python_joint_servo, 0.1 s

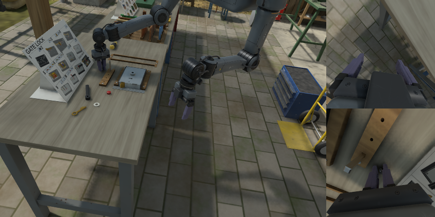R joints 29 5 12 48 8 -77 65, 568 -366 17, 0 0 -100, 100 7 0, 16. L joints -5 0 1 106 2 -92 -3, 441 252 108, 18 0 -98, 0 -100 0, 94. Torso joints 629. Base. Camera 970 837 761, -46 -61 -64, -84 54 10
right.servo_j([0.513, 0.083, 0.211, 0.839, 0.147, -1.352, 1.128])
right.gripper.move(0.016)
left.servo_j([-0.080, -0.006, 0.015, 1.854, 0.031, -1.597, -0.047])
left.gripper.move(0.094)
torso.move(0.629)
base.move(0.000, 0.000, 0.000)

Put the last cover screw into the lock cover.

right.servo_j([0.507, 0.074, 0.201, 0.838, 0.154, -1.345, 1.134])
